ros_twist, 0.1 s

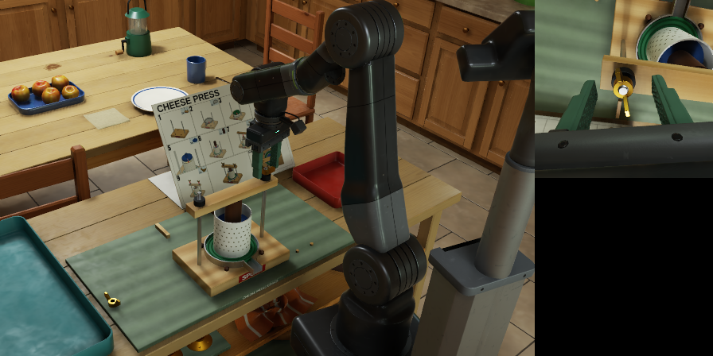R 490 48 254, 0 0 -100, -46 89 0, 56. Base. Camera -659 626 1044, 75 -38 -54, -42 -91 6

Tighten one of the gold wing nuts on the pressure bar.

twist: {linear: {x: 0.000, y: 0.000, z: 0.000}, angular: {x: 0.03, y: 0.00, z: 0.42}}
gripper: {position: 0.056}
cmd_vel: {linear: {x: 0.000, y: 0.000}, angular: {z: 0.00}}
